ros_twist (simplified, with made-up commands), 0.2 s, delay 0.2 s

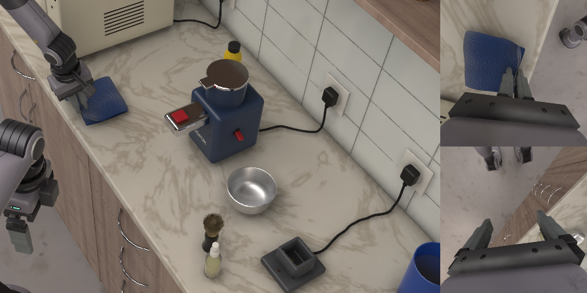R 341 6 291, 0 0 -100, 0 100 0, 94. L 226 522 27, 12 13 -98, -70 -69 -18, 10. Camera 694 -586 1277, -6 65 -76, 98 19 9

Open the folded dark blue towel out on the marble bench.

right_twist: {linear: {x: 0.000, y: 0.000, z: 0.000}, angular: {x: 0.00, y: 0.00, z: 0.00}}
right_gripper: {position: 0.094}
left_twist: {linear: {x: 0.013, y: 0.007, z: 0.062}, angular: {x: -0.30, y: 0.28, z: -0.04}}
left_gripper: {position: 0.005}
